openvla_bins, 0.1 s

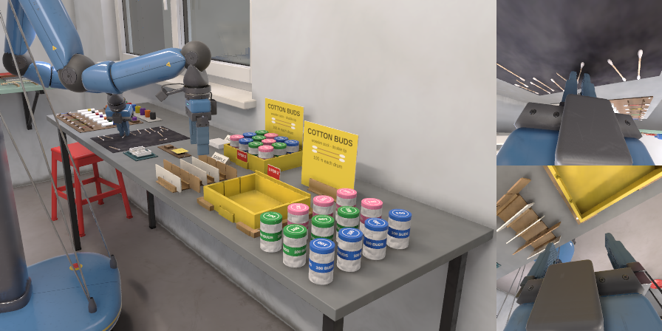R -127 -54 1243, 1 95 32, 28 31 -91, 94. L -498 -136 1936, 3 72 69, -100 -1 5, 13. Base. Camera 511, -1 -95 -32

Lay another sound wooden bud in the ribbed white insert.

128 128 128 128 128 128 255 128 128 128 128 128 128 0 128 128 128
